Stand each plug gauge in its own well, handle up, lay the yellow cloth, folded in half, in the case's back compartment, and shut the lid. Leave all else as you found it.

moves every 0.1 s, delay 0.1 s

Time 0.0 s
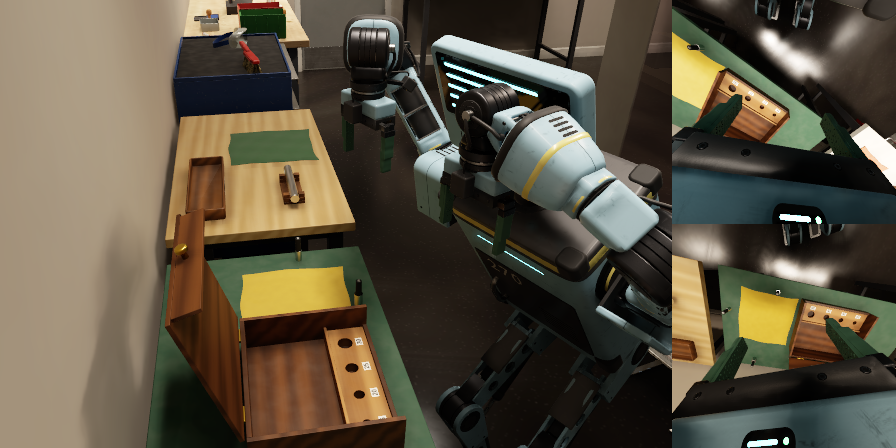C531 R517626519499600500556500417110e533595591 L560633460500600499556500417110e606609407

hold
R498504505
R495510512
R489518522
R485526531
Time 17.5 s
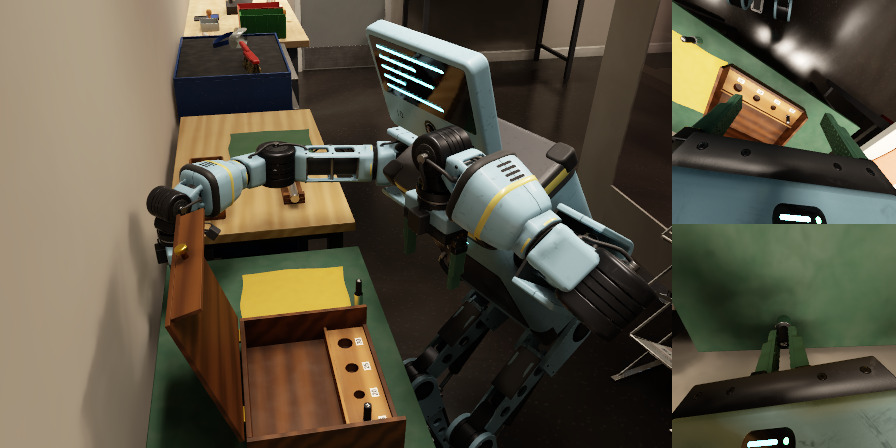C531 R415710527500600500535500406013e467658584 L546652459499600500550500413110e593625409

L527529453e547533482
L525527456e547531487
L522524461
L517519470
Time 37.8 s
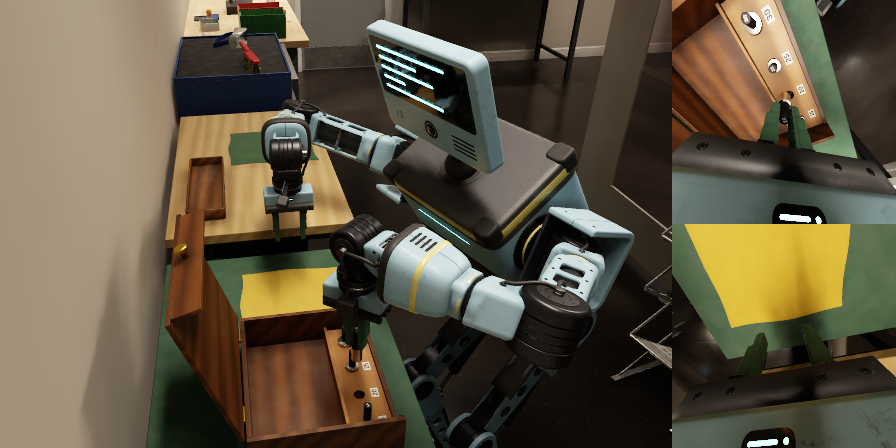C531 R475693554500600500401500484049e478648631 L513686450500600501587500450013e576639410

L500527493e502511496
L500520499e500508498
L500511501
L500505500
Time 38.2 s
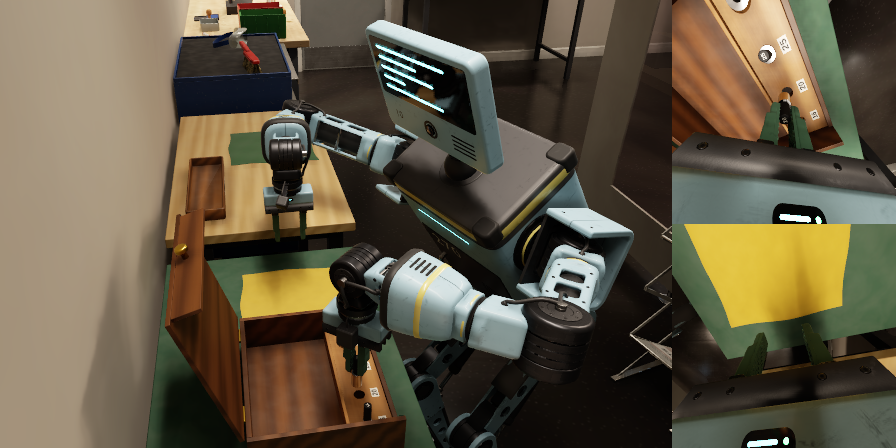C531 R475693554500600500401500484049e478648631 L513696447500600500587500450013e578643408

hold
L500500500
hold
hold
L502506499
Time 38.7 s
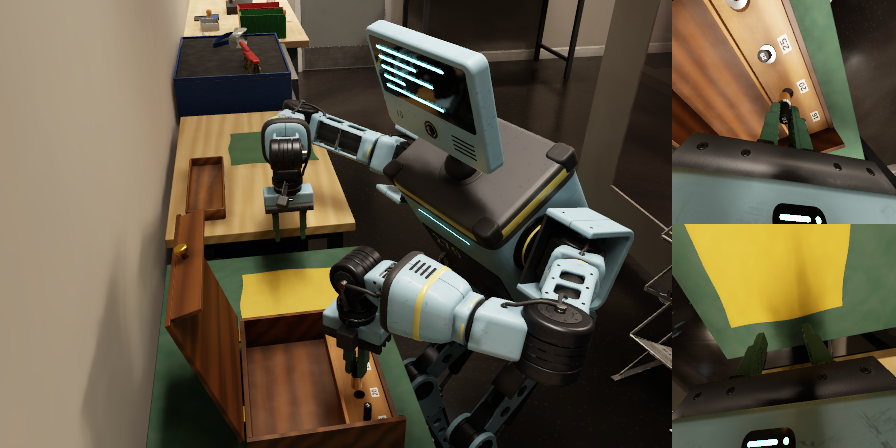C531 R475693554500600500401500484049e478648631 L513697447500600500587500450013e578644408

L504512498
L504512499
L502509500
L500509500
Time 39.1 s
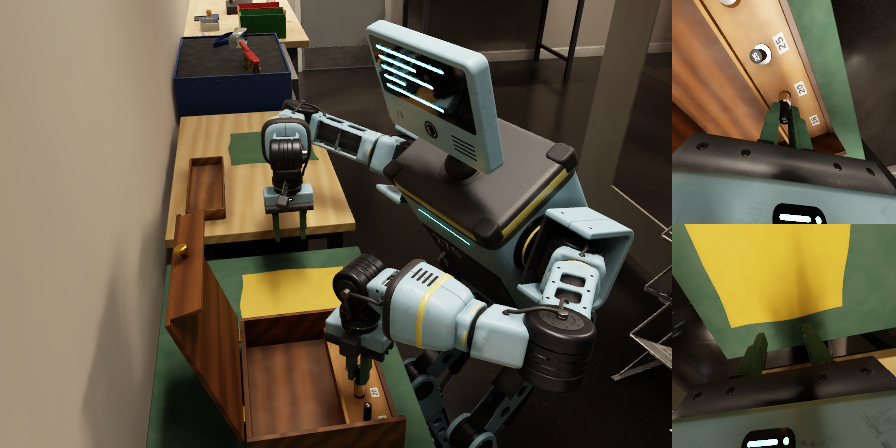C531 R475693554500600500401500484049e478648631 L514701447500600500587500450013e579646407

L500510500
L500512500
L500513500
L500508500
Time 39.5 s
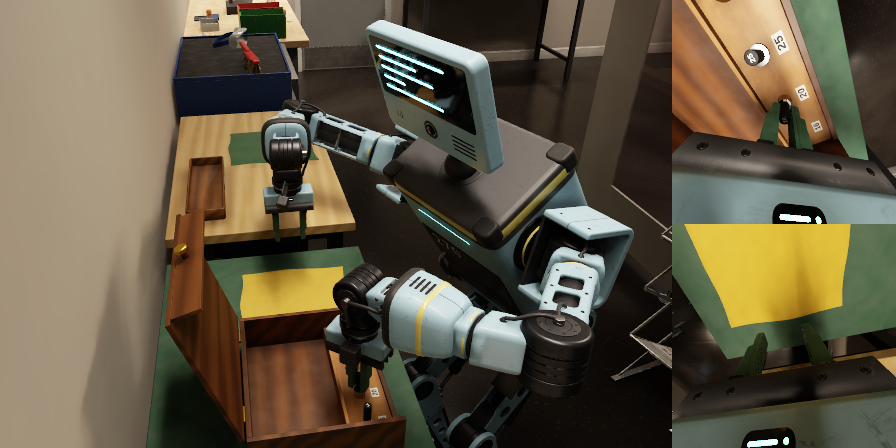C531 R475693554500600500401500484049e478648631 L514706447500600500587500450013e579648407

hold
hold
L500501500500500500515
hold
hold
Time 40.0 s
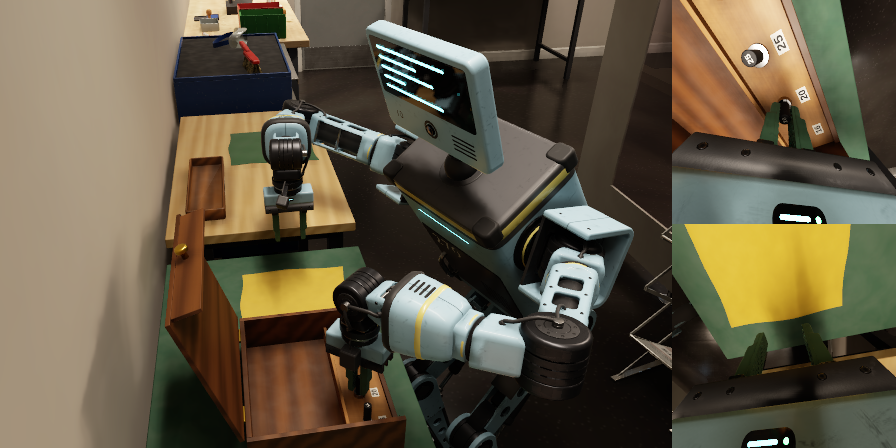C531 R475693554500600500401500484049e478648631 L514707447500600500587500450013e579649406

hold
hold
hold
L500488500
L500475500
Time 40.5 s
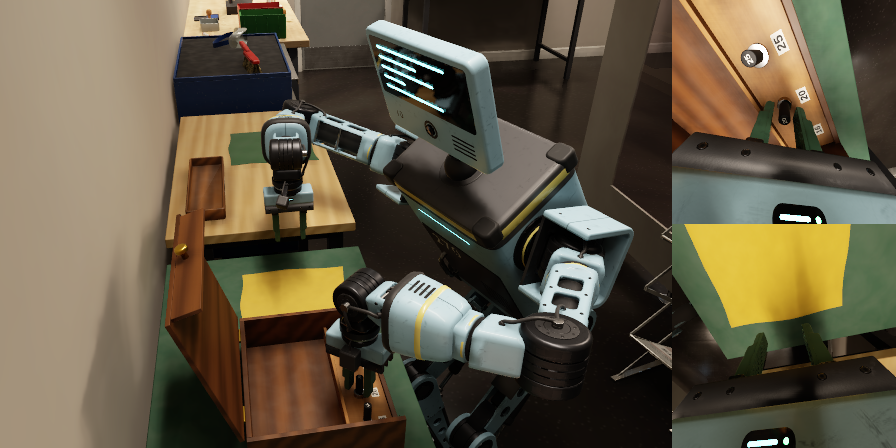C531 R475693554500600500401500484049e478648631 L514707447500600500587500450028e579649406

L499462501500502500500e501479504
L497456504500506500521
L493468511500516500500
L489486518500526500500
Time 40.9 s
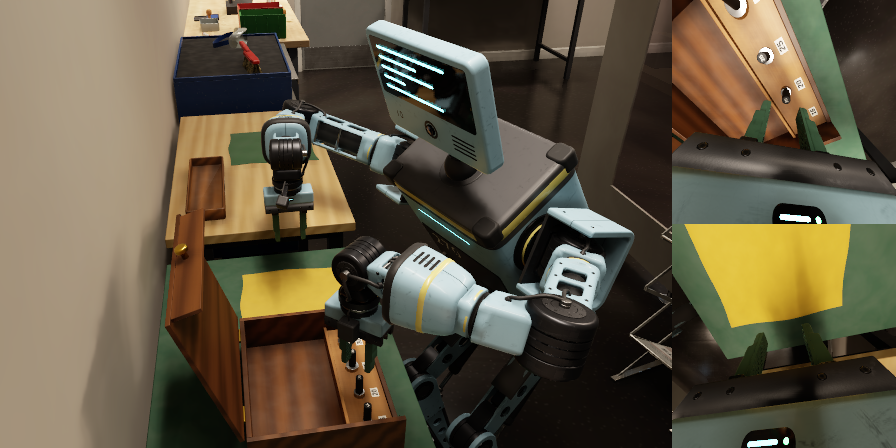C531 R475693554500600500401500484049e478648631 L513691448500600500583500444044e579642408

L486498523500532500500
L486501524500534500500
L487502524500535500500e479502513
L487502524500534501500e480500514
